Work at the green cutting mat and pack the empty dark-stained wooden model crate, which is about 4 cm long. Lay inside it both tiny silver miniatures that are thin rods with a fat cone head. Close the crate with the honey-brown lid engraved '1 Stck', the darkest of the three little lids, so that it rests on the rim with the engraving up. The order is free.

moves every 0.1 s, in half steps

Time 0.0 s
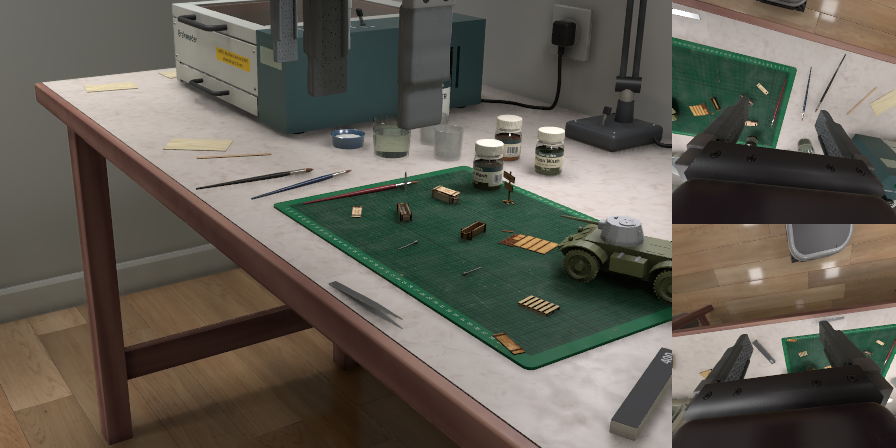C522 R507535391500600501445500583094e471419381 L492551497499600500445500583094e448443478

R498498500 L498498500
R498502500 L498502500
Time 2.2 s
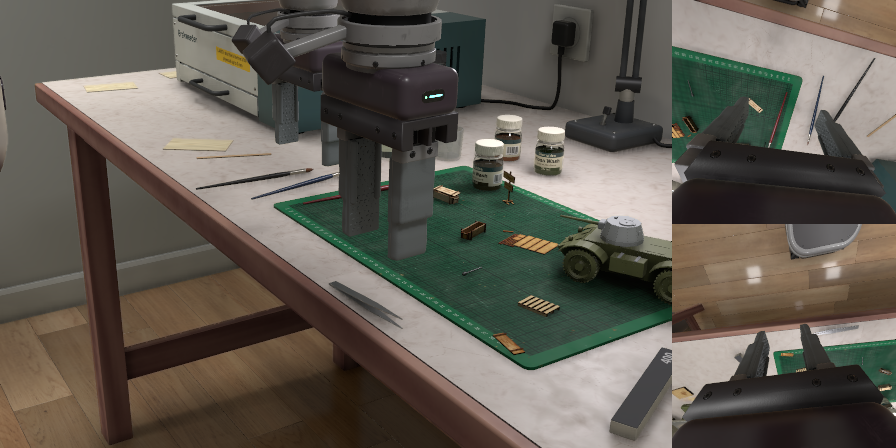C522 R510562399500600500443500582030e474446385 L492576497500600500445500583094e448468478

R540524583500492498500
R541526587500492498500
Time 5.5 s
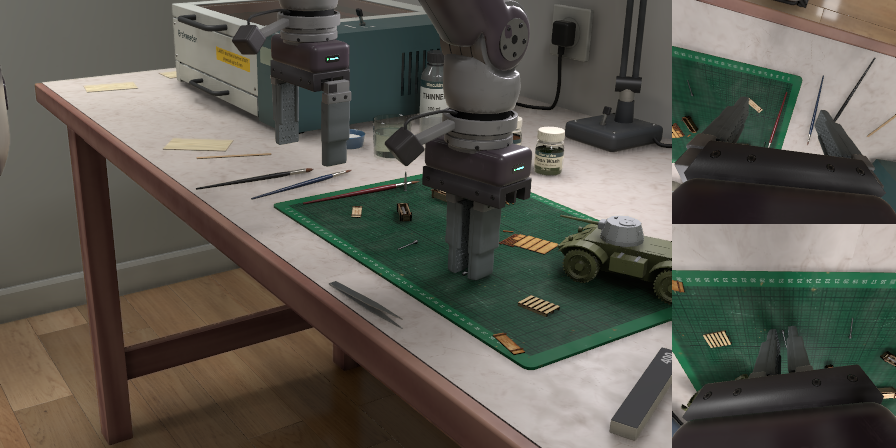C522 R534590449500600500432500574015e492488416 L492576497499600500445500583094e448468478

R498502498
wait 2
R498500498500500500497
hold
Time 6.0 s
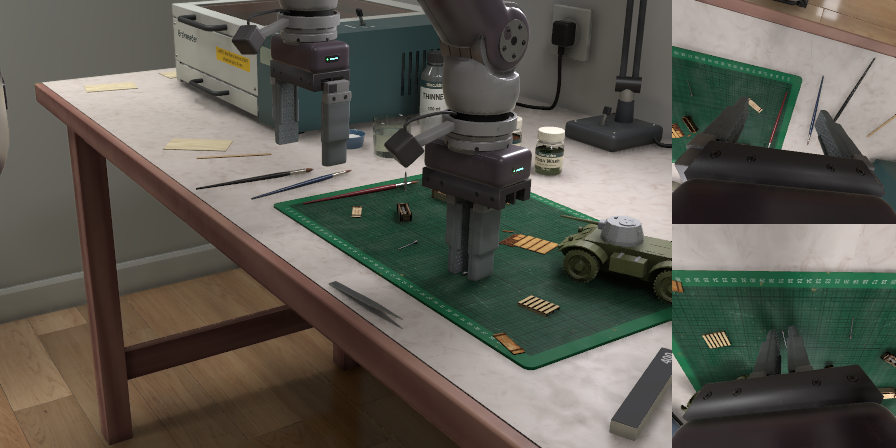C522 R534591449500600500432500574015e492488416 L492576497499600500445500583094e448468478

hold
hold
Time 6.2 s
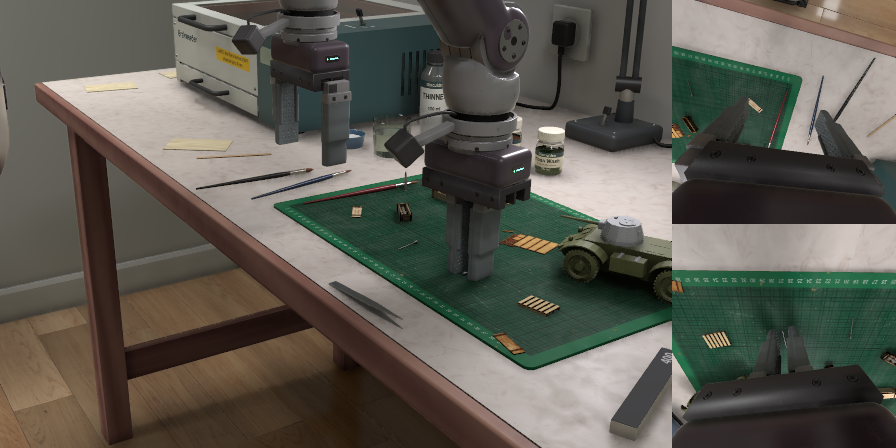C522 R534591449500600500432500574012e492488416 L492576497499600500445500583094e448468478

R498500498500500500497
hold
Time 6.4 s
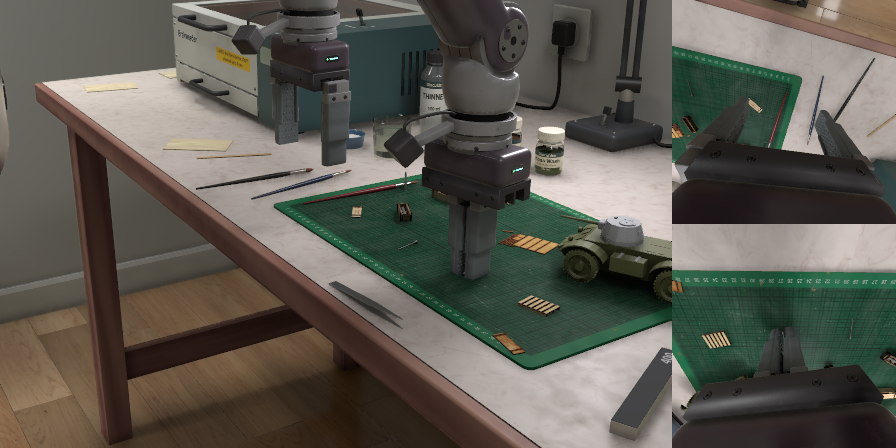C522 R534591449500600500432500574008e492488416 L492576497499600500445500583094e448468478

R498500498500500500497
hold
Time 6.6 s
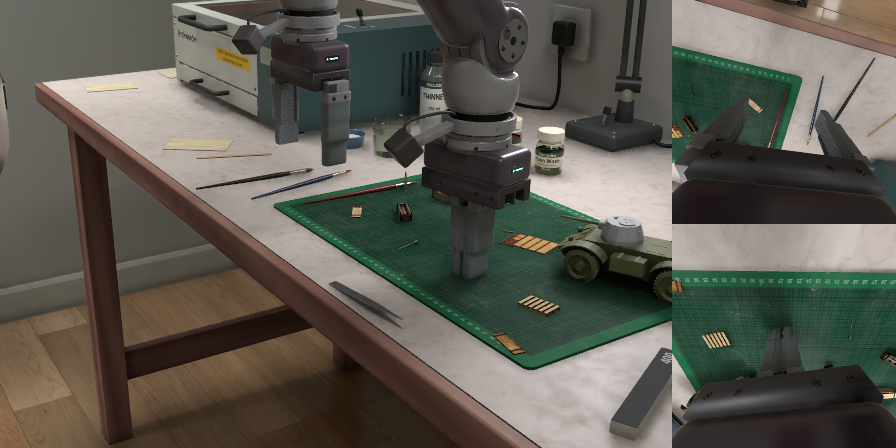C522 R534591449500600500432500574003e492488416 L492576497499600500445500583094e448468478

hold
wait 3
R500486498
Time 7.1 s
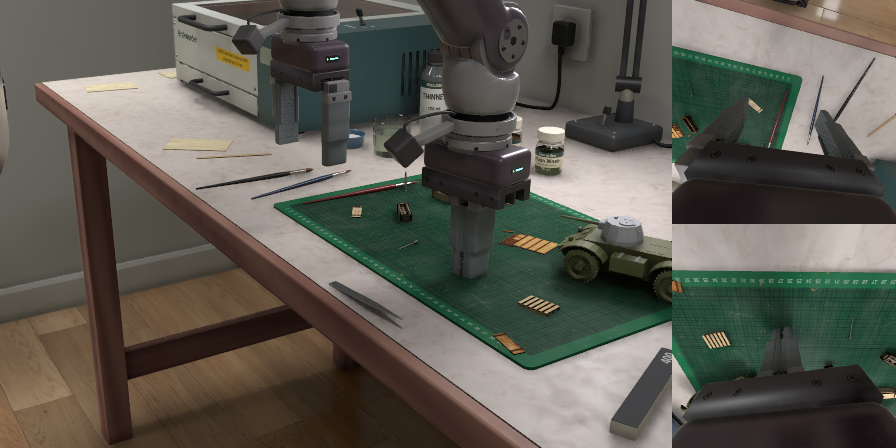C522 R534591449500600500432500574003e492488416 L492576497499600500445500583094e448468478

R501470504502500498500
R504458528503498495500
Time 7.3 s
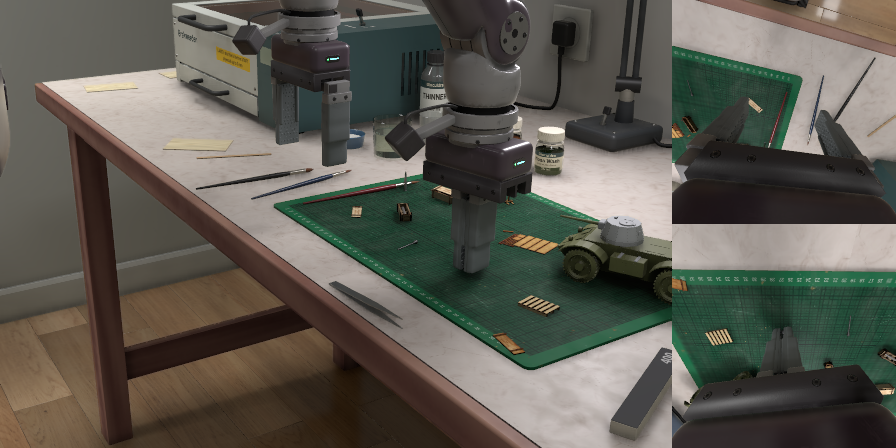C522 R534588449501600501432500574003e492486416 L492576497499600500445500583094e448468478

R506460554503494495500
R509474576503490495500
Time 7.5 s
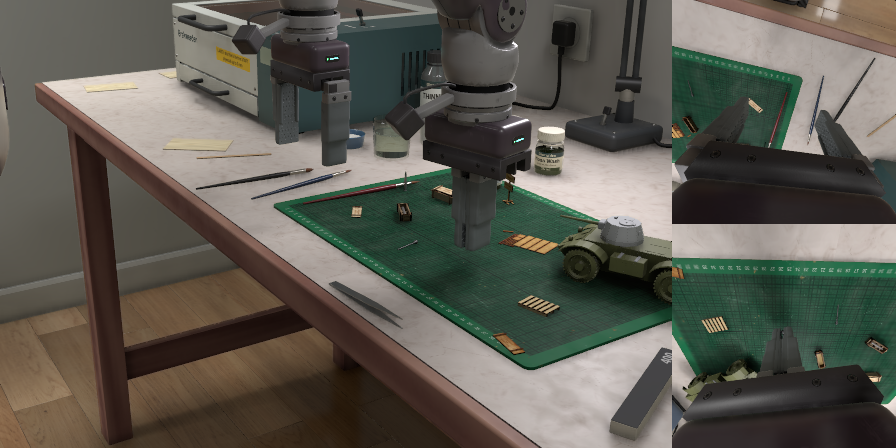C522 R535584455502600502431500572003e491485418 L492576497499600500445500583094e448468478

R512490585503488495500
R511502579505488495500e501552536
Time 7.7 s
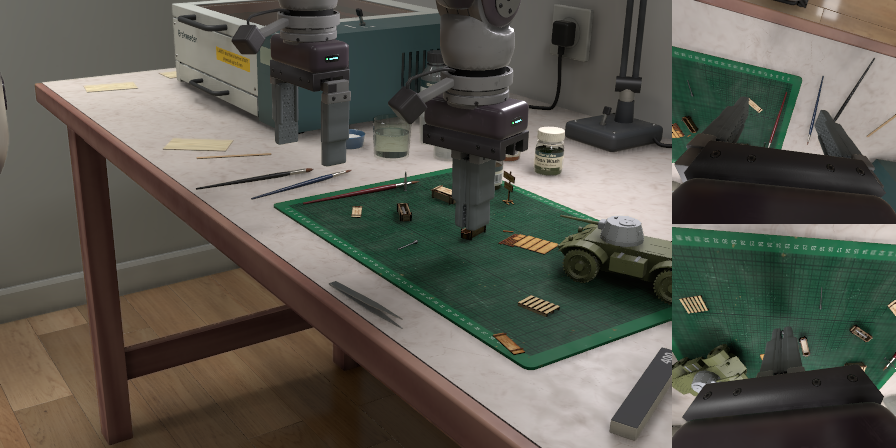C522 R536582464504600503428501569003e490490422 L492576497500600500445500583094e448468478

R509508565505488495500e502546532
R506514540506490497500
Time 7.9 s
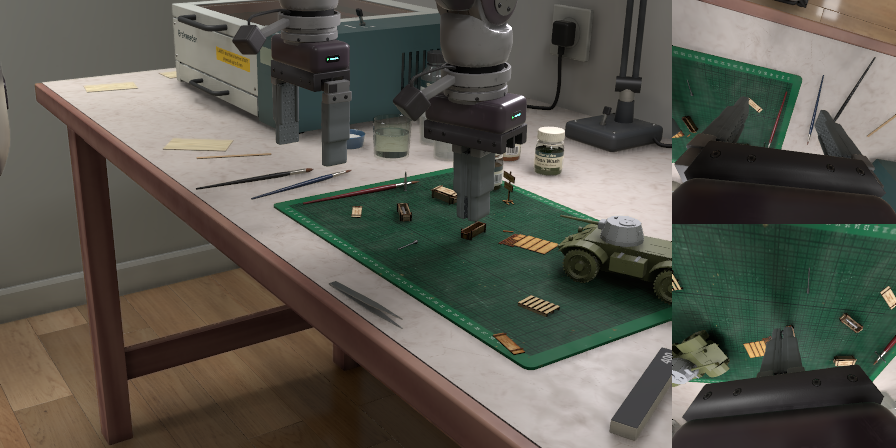C522 R538583471505600505425500566003e491494425 L492576497500600500445500583094e448468478

R501516518504494497500
R499510506
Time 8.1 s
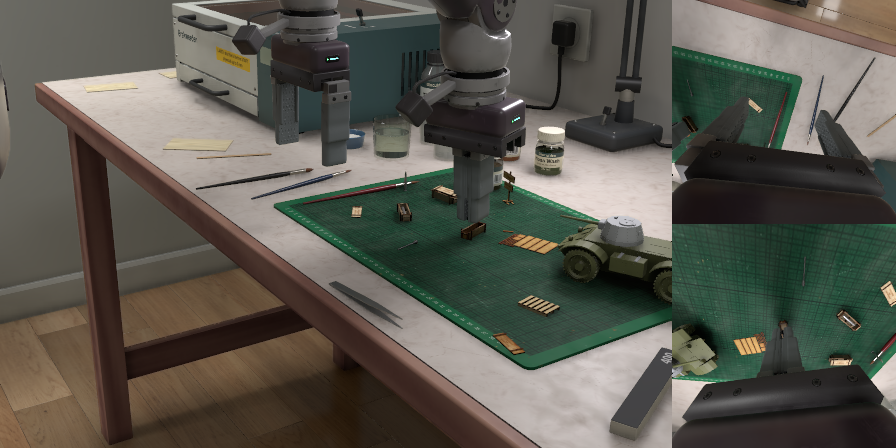C522 R538585473505600506423500564003e491497426 L492576497500600500445500583094e448468478

hold
hold
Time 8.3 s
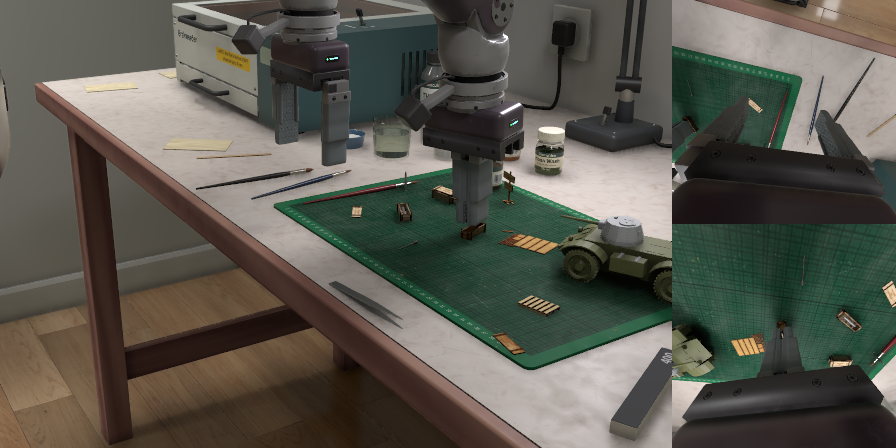C522 R538586474506600506423500564003e490498426 L492576497499600500445500583094e448468478

hold
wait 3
R497502496
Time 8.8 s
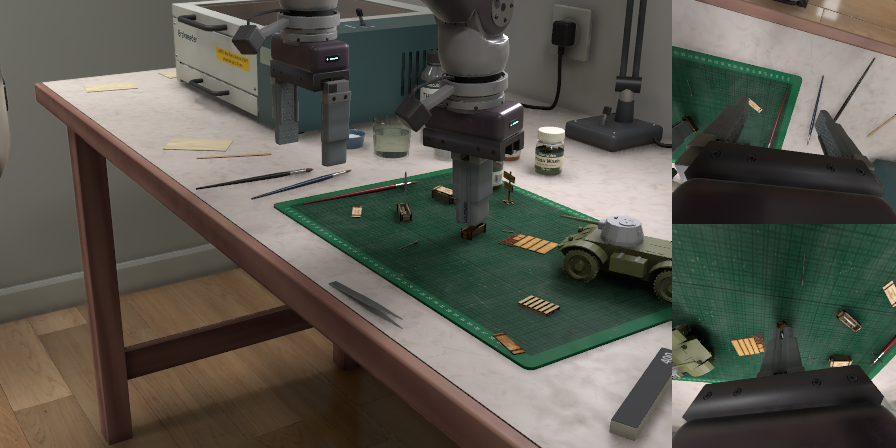C522 R538586474506600506423500564003e490498426 L492576497499600500445500583094e448468478

R497504496
R498504498
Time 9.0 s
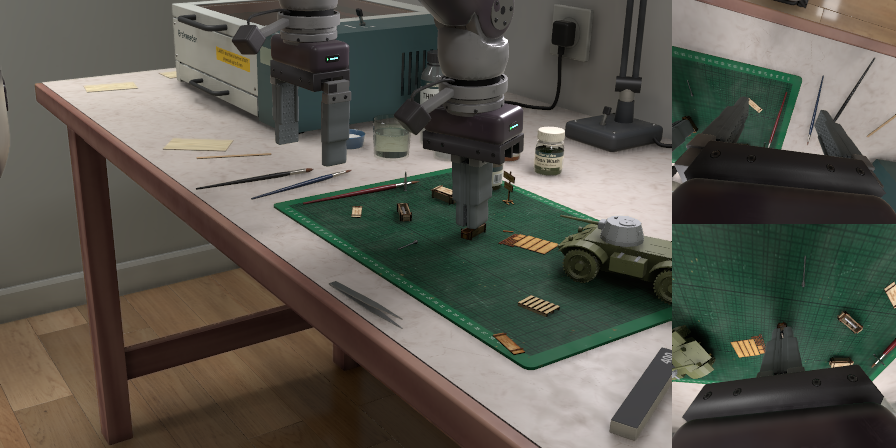C522 R538587474506600506423500564003e490498426 L492576497499600500445500583094e448468478

R498502498
R498502498
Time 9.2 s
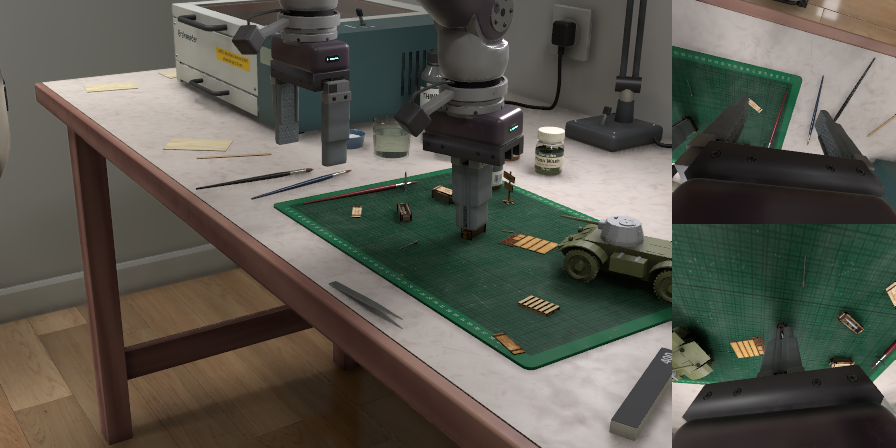C522 R538587474506600506423500564003e490499426 L492576497499600500445500583094e448468478

hold
hold
hold
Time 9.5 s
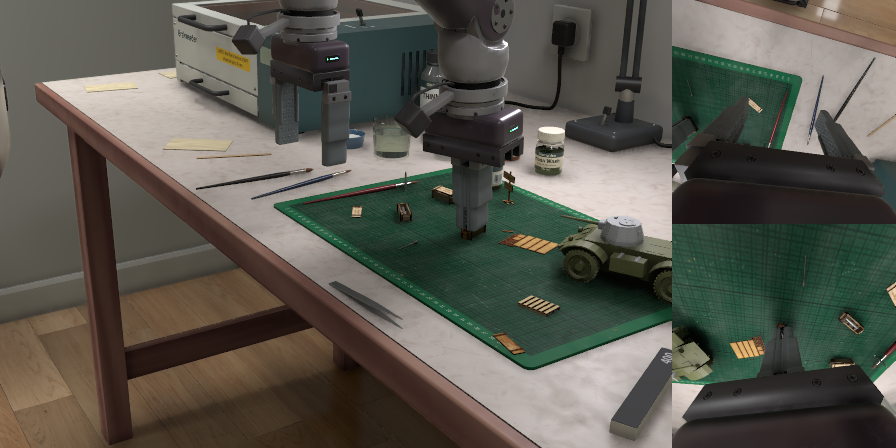C522 R538587474506600506423500564003e490499426 L492576497499600500445500583094e448468478

R498496498500498500521
hold
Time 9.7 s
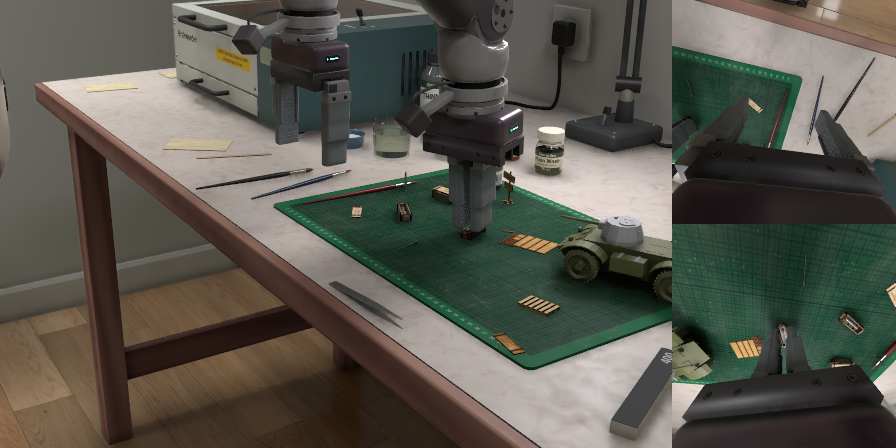C522 R538587474506600506423500563024e490499426 L492576497499600500445500583094e448468478

hold
hold
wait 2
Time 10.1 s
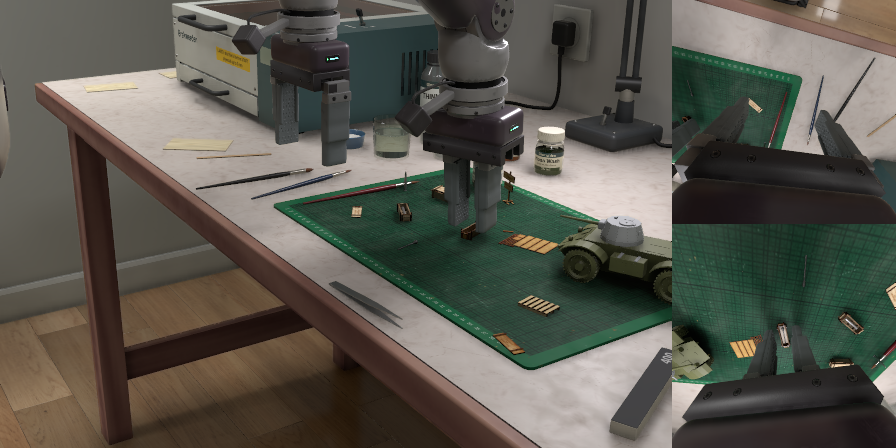C522 R538587474506600506423500563024e490499426 L492576497499600500445500583094e448468478

R497488496
R493480495498502502500
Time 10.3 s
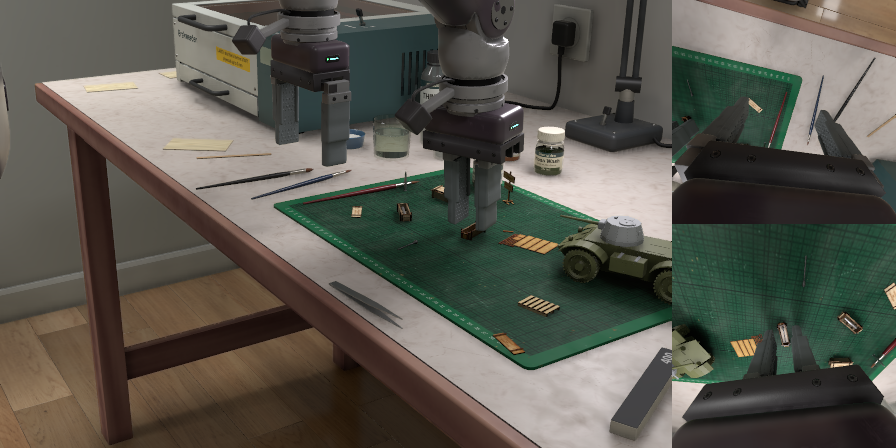C522 R538586474505600506423500564024e490498426 L492576497499600500445500583094e448468478

R476476489498504502500e499460504 Le502506502
R457480482497506505500e491442505 Le500506502
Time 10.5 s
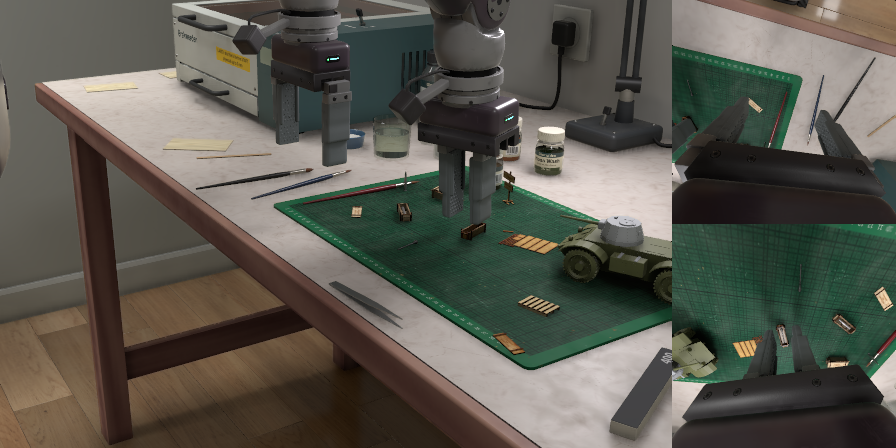C522 R535584472504600505424500565024e490494426 L492576497499600500445500583094e448468478

R446486475497512505500
R442494474495514505500
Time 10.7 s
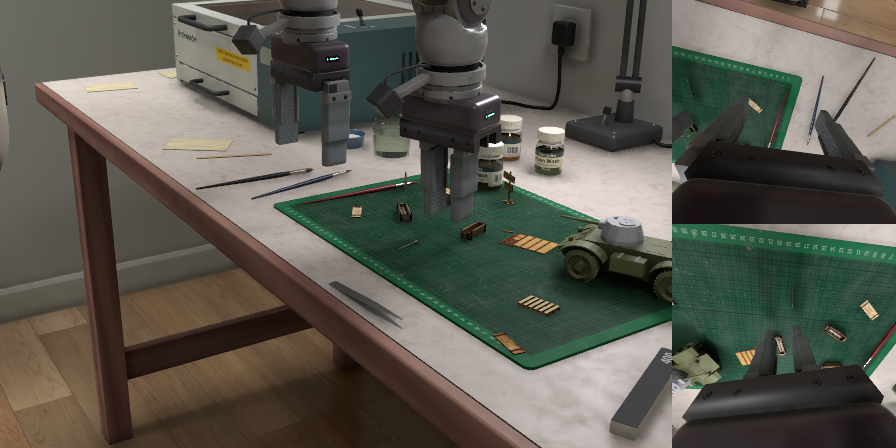C522 R529583470503600504427500569024e489487427 L492576497499600500445500583094e448468478

R446496475495516505500
R453498478495516505500
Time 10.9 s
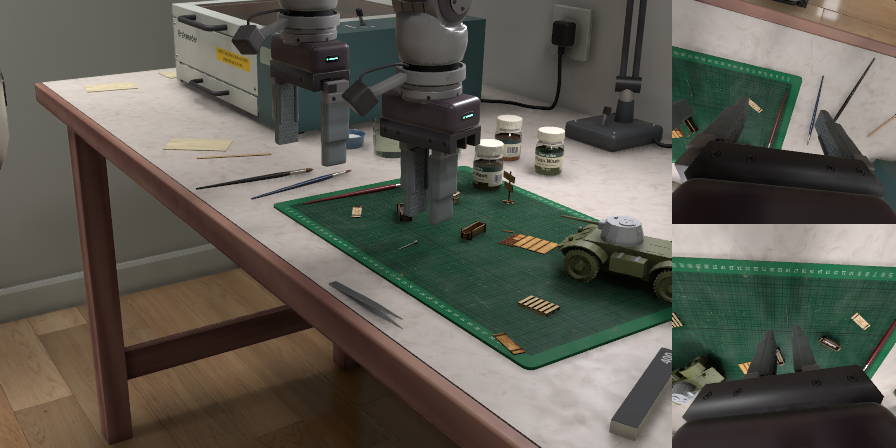C522 R524583467502600502431500573024e487483427 L492576497499600500445500583094e448468478

R466502485497512505500
R480504491498506502500
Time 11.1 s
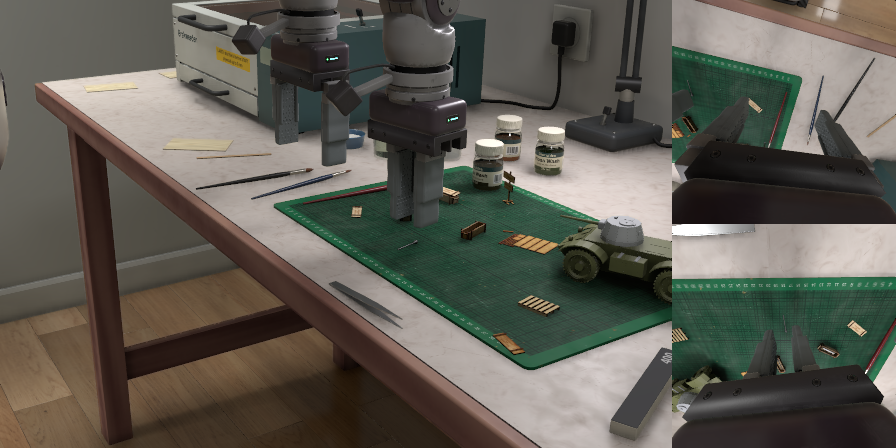C522 R521583466501600501434500575024e485481427 L492576497499600500445500583094e448468478

R491502495498504500500
hold
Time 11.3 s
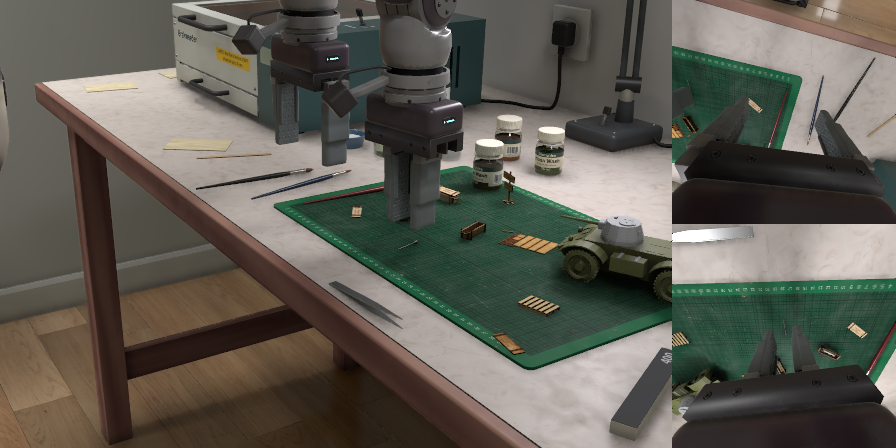C522 R520584466501600500435500576024e485481427 L492576497499600500445500583094e448468478

hold
hold
hold
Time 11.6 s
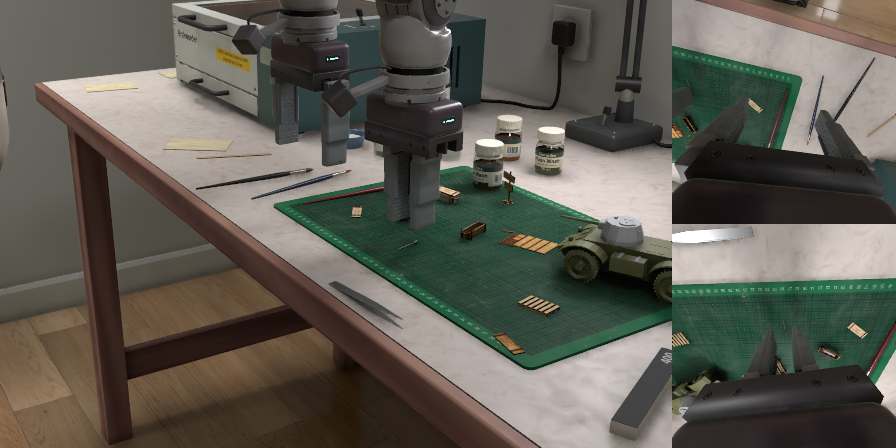C522 R520584466500600500435500576024e485481427 L492576497499600500445500583094e448468478

R498504498500500500497
R498512498
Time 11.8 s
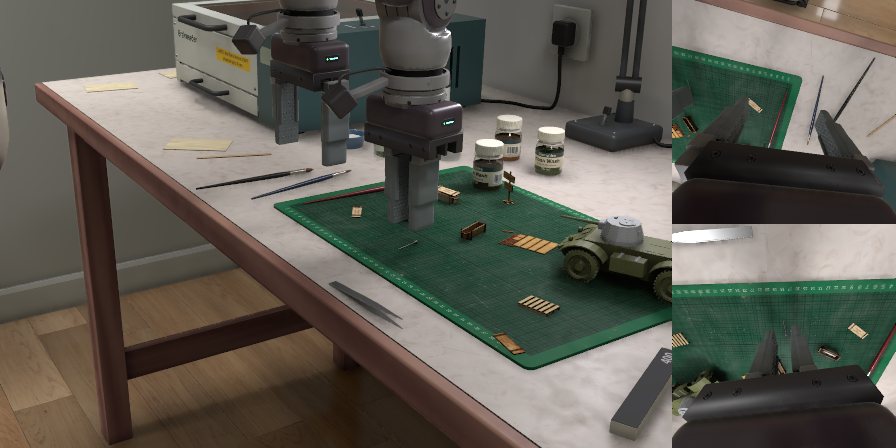C522 R520584466500600500435500576021e485481427 L492576497499600500445500583094e448468478

R498520498500502500497
R498522498
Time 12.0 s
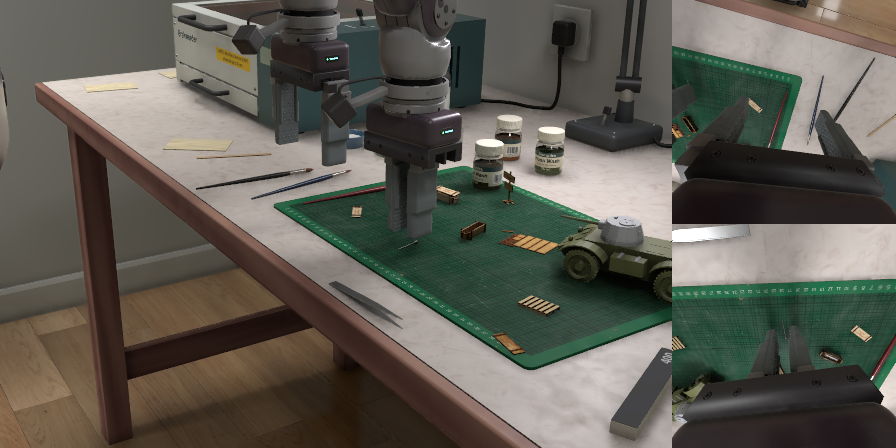C522 R520587466500600500436500577018e485483428 L492576497499600500445500583094e448468478

R498520498500500500497
R500516498
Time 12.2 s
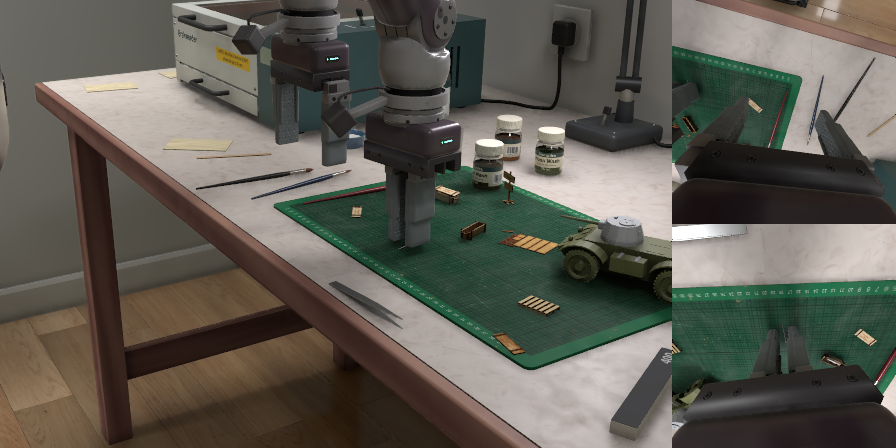C522 R520589466500600499436500577015e486485428 L492576497499600500445500583094e448468478

R500510500
R498506498
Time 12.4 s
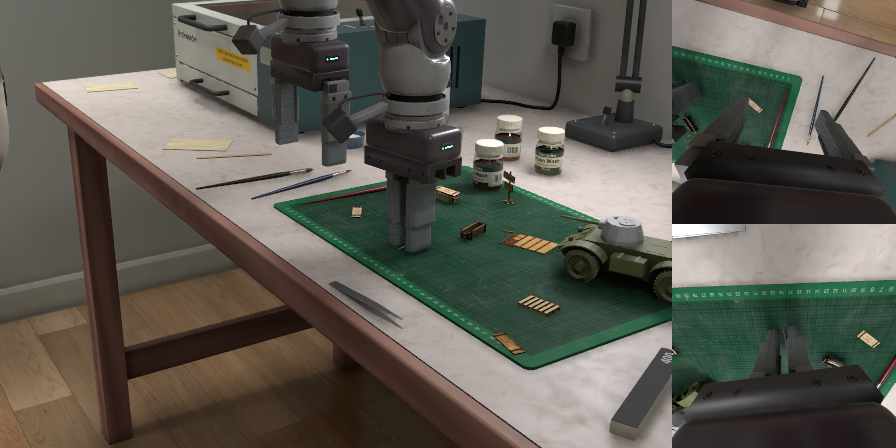C522 R520590466500600499436500577015e486486428 L492576497499600500445500583094e448468478

hold
R498500498502502500497
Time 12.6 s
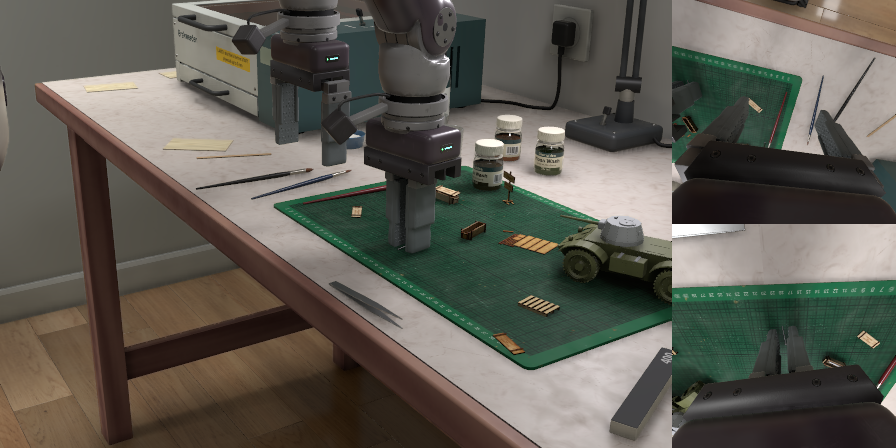C522 R520591466500600500436500577015e486486428 L492576497499600500445500583094e448468478

hold
R500500498500500500497
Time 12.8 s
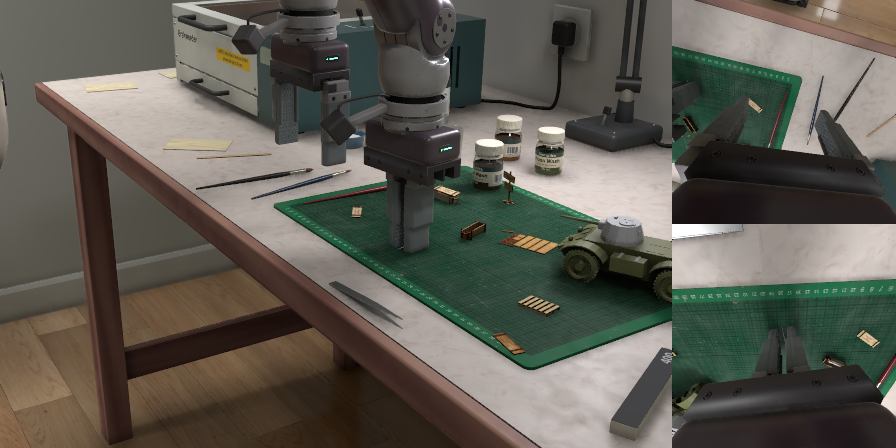C522 R520591466500600500436500577008e486486428 L492576497500600500445500583094e448468478

hold
R500500498500500500497
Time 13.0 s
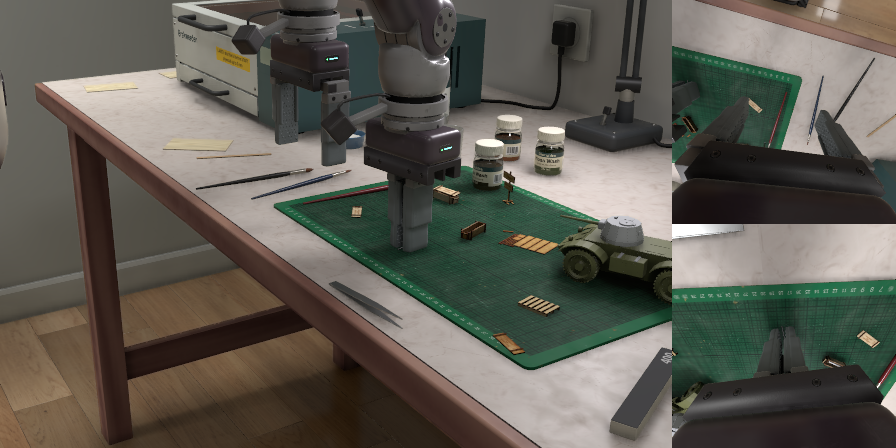C522 R520590466500600500436500577003e486486428 L492576497500600500445500583094e448468478

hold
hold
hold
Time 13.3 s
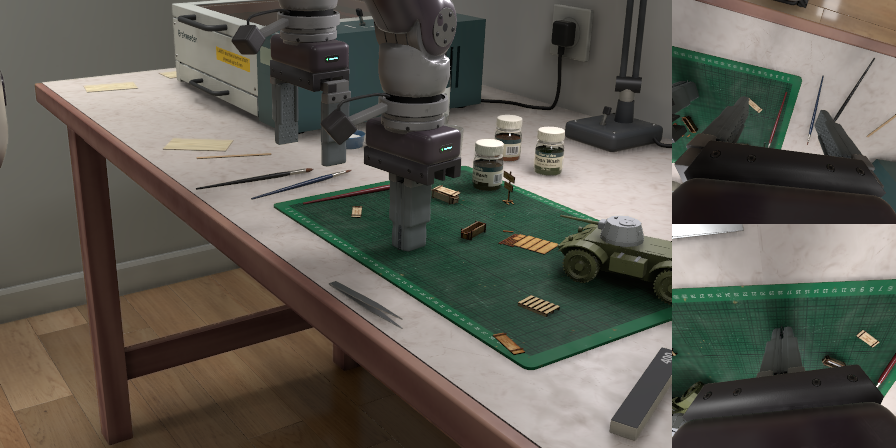C522 R520590466500600500436500577003e486486428 L492576497500600500445500583094e448468478

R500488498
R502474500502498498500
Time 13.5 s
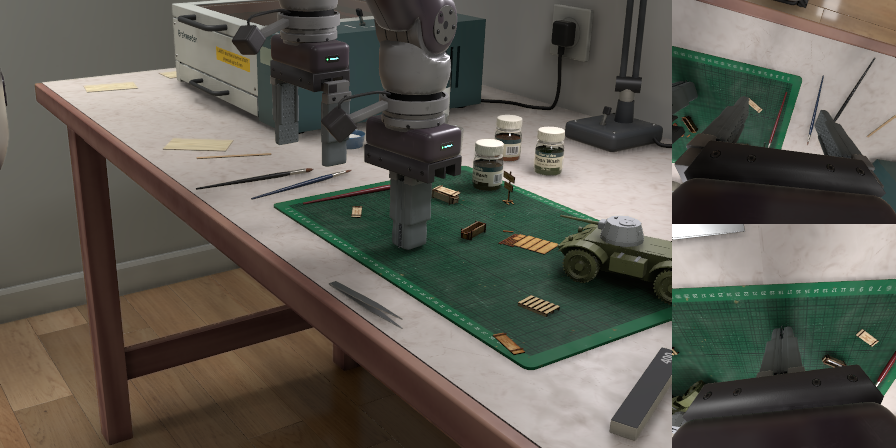C522 R520589466500600500436500577003e486486428 L492576497499600500445500583094e448468478

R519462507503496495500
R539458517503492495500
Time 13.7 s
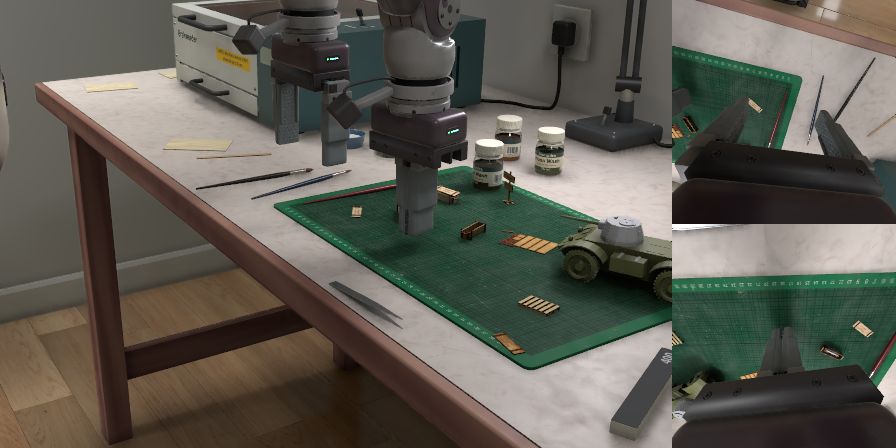C522 R523585467502600502435500576004e486483427 L492576497500600500445500583094e448468478

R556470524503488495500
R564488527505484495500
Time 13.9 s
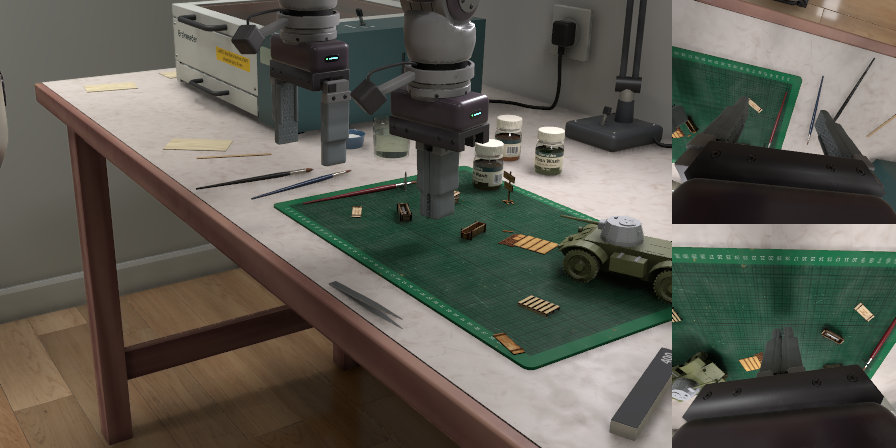C522 R529582470503600503431500572004e487485427 L492576497500600500445500583094e448468478

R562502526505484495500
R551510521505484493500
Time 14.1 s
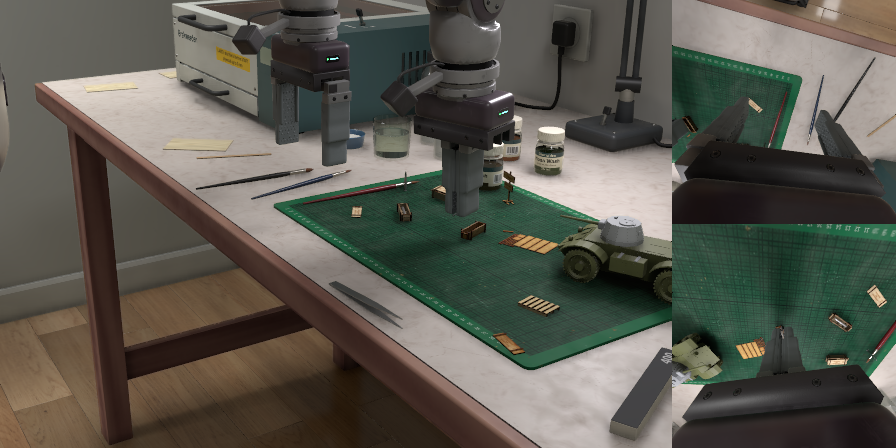C522 R536583473504600505426500568004e490491427 L492576497500600500445500583094e448468478

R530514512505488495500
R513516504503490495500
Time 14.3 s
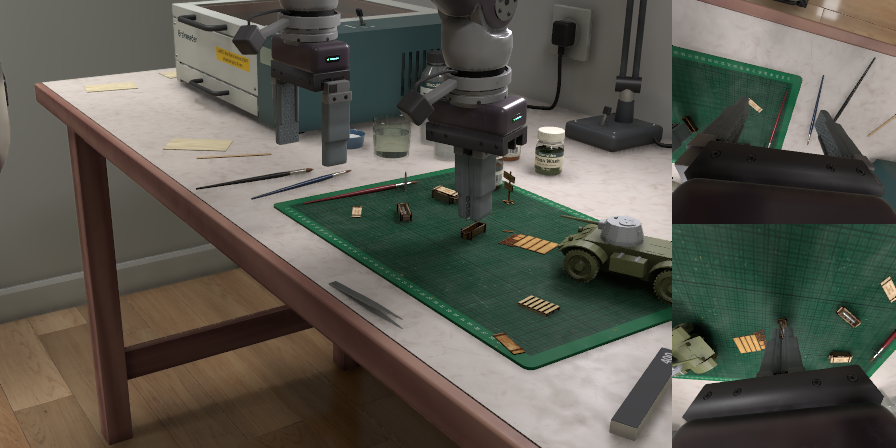C522 R538584474505600507424500565004e491496426 L492576497499600500445500583094e448468478

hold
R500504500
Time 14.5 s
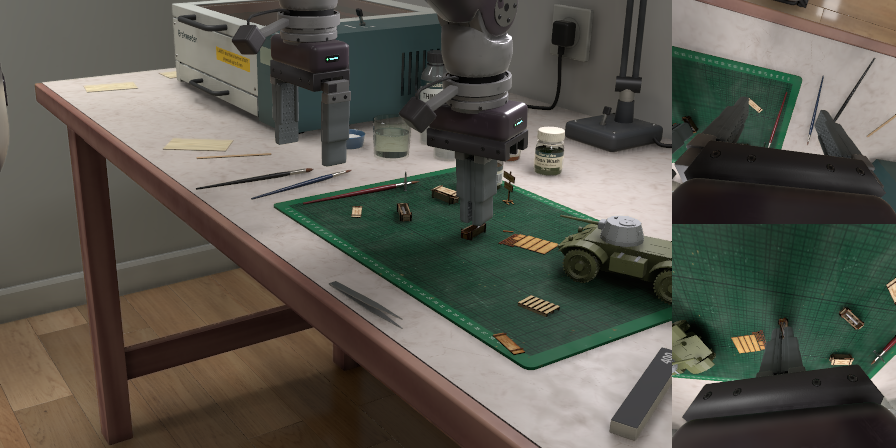C522 R539586474507600507422500563001e491498426 L492576497500600500445500583094e448468478

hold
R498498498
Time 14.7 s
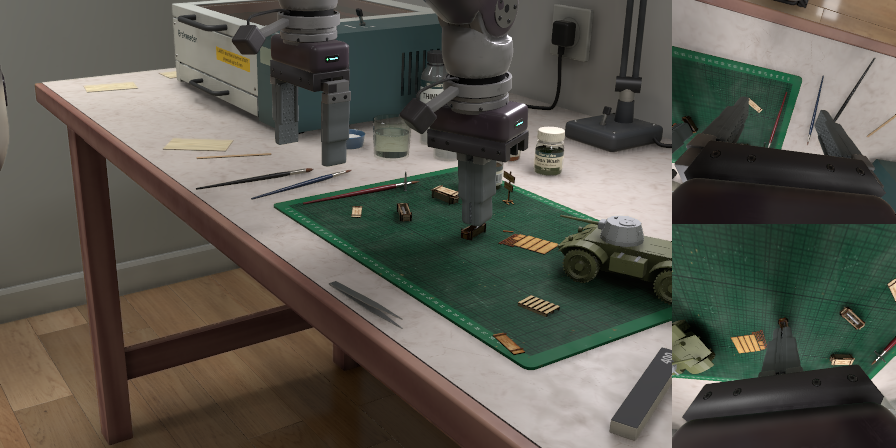C522 R539586474507600507422500563001e491498426 L492576497499600500445500583094e448468478

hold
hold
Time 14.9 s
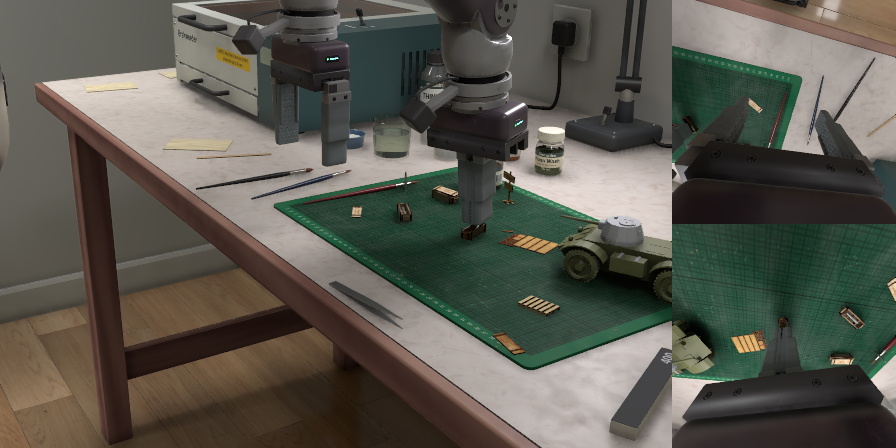C522 R539586474507599507423500563001e491498426 L492576497499600500445500583094e448468478

R498498498500500500523
hold
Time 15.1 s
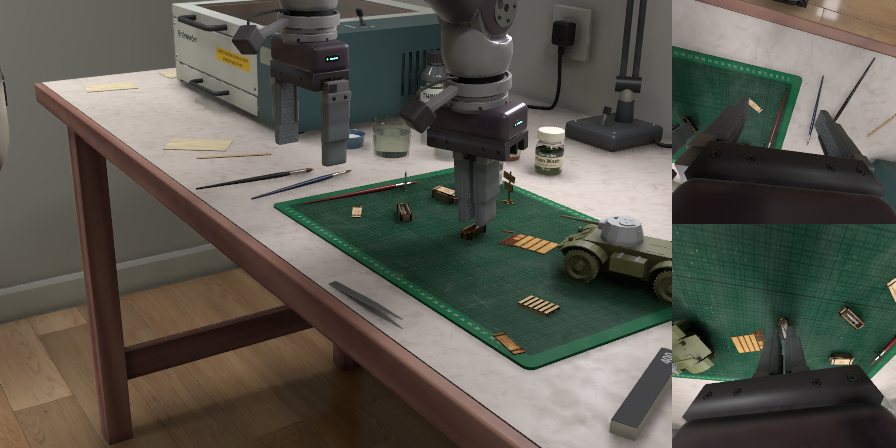C522 R539586474507600507423500563023e491498426 L492576497499600500445500583094e448468478

hold
hold
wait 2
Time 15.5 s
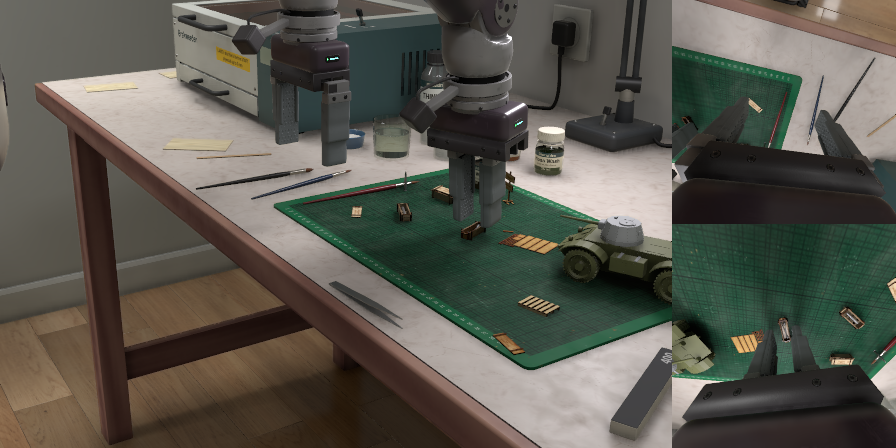C522 R539586474507600507423500563024e491498427 L492576497499600500445500583094e448468478

R497480496
R497462492500498500500
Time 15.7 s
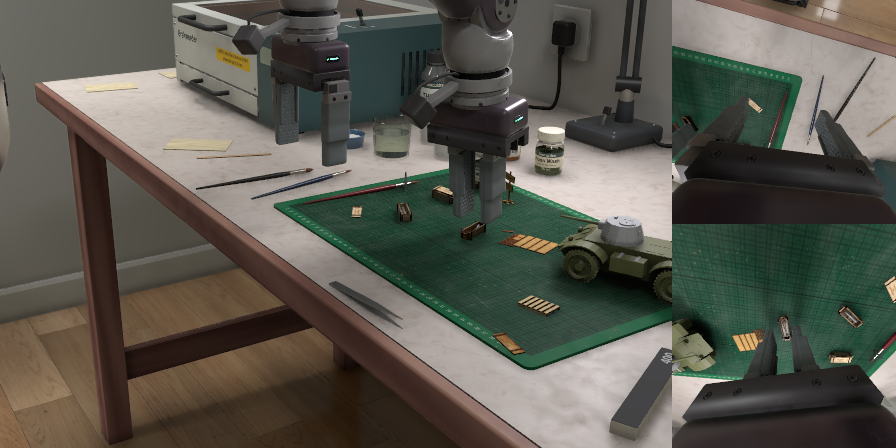C522 R539584474507599508422500563024e491497426 L492576497499600500445500583094e448468478

R497442476498492500500
R498434454496484501500
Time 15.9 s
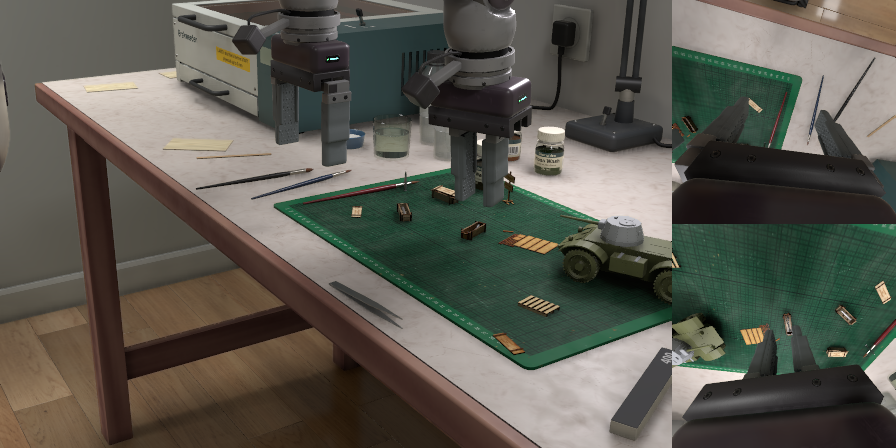C522 R539577471507600507420501560024e491490425 L492576497499600500445500583094e448468478

R498442428496472501500
R497462406494464503500
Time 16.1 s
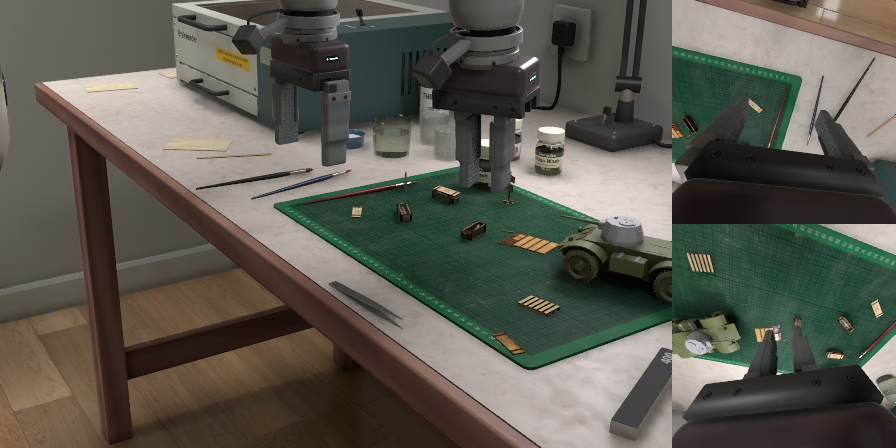C522 R539572463506600507414502551024e491480422 L492576497499600500445500583094e448468478

R495482396494460503500
R495492394494458503500
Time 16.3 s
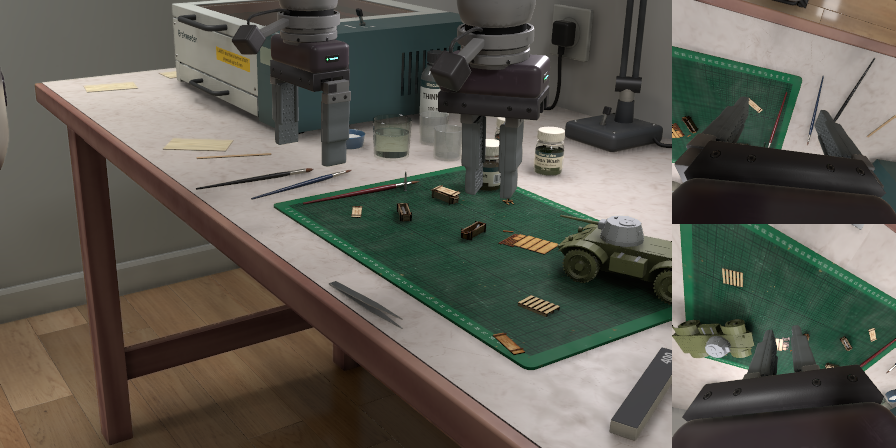C522 R539571452505600506407502538024e492473417 L492576497499600500445500583094e448468478

R495498392494456503500
R495498392494456503500
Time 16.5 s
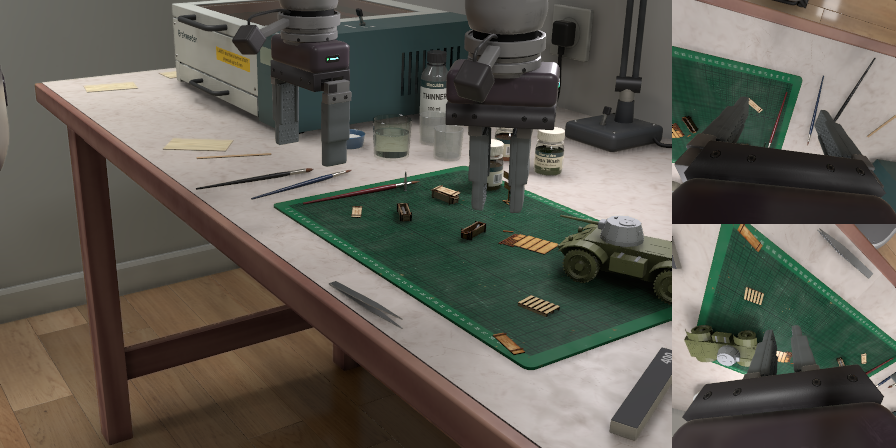C522 R539571441503600505403502522024e493468411 L492576497499600500445500583094e448468478

R495498392494458501500
R495500392494458501500
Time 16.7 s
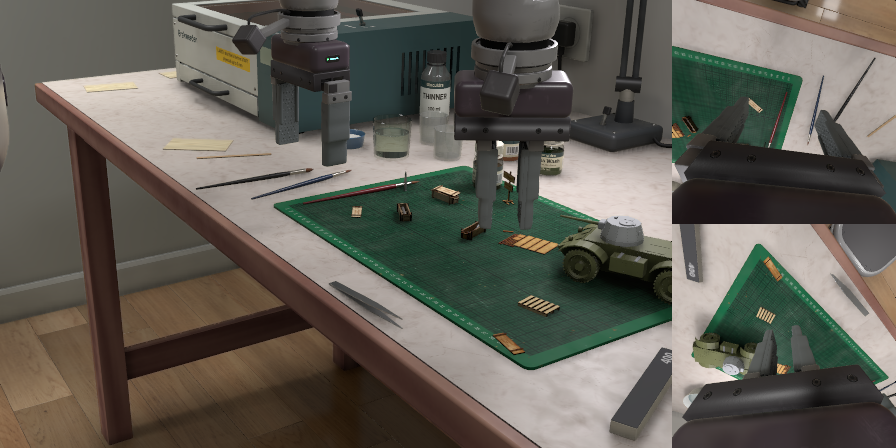C522 R539571430503600504400503508024e494465405 L492576497499600500445500583094e448468478

R495510396494456503500
R496522404494456503500
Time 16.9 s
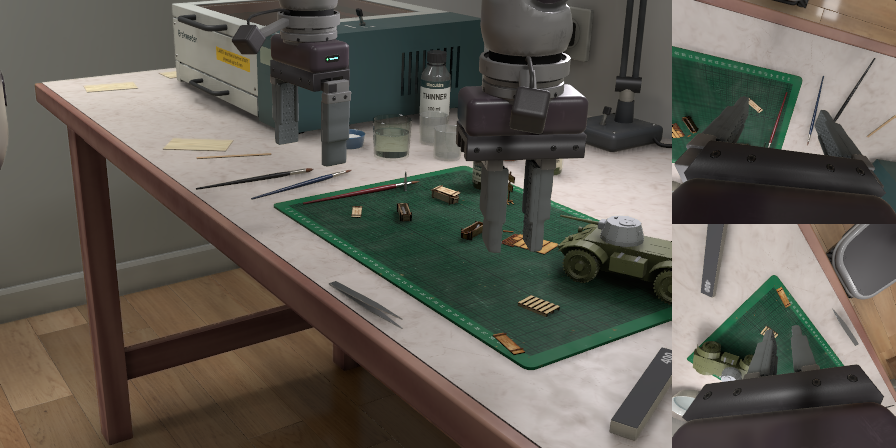C522 R538572419501600503400502491024e495463400 L492576497499600500445500583094e448468478

R497540424494460503500
R497552448496464503500
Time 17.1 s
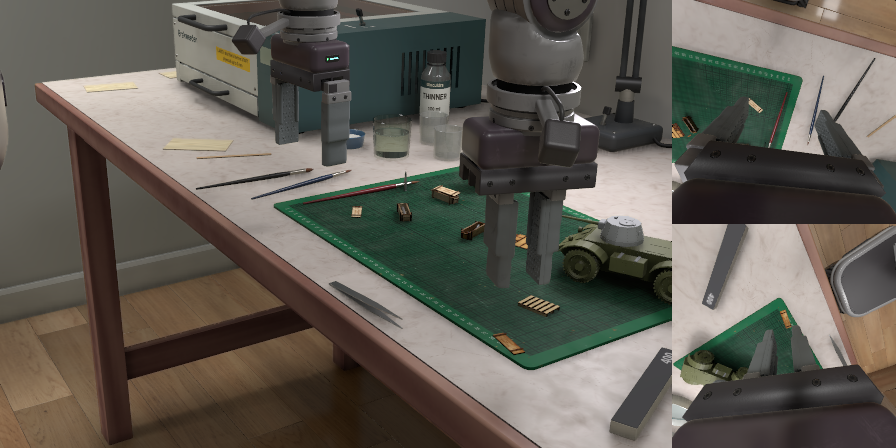C522 R538577412500600501403500477024e498464396 L492576497499600500445500583094e448468478

R496548472498472500500
R497534490498480500500
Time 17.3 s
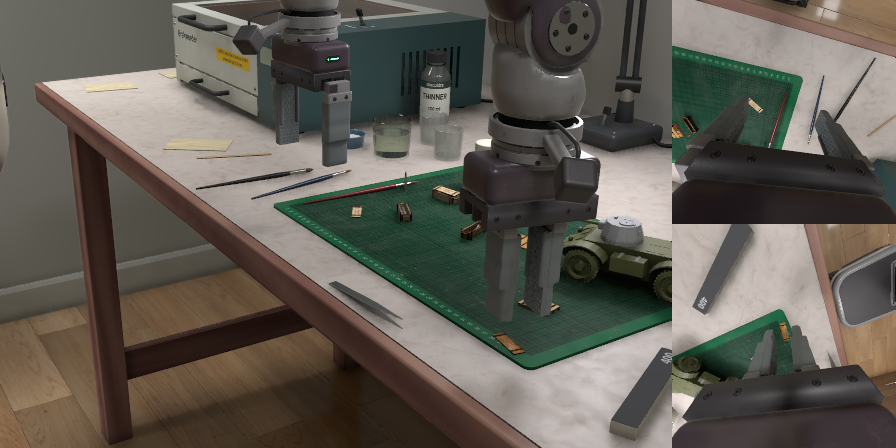C522 R538582409500600501405500468024e500468395 L492576497499600500445500583094e448468478

R498516498
hold
